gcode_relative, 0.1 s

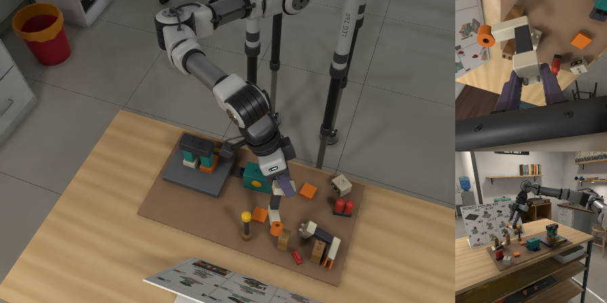R 786 179 187, 9 44 -89, -85 -43 -30, 27. Base. Camera 1264 283 1025, -51 -26 -82, -39 92 -5

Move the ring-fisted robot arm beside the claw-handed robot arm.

G91 G1 X5.0 Y1.0 Z-2.0 A1.1 B3.5 C-4.5 S0.4
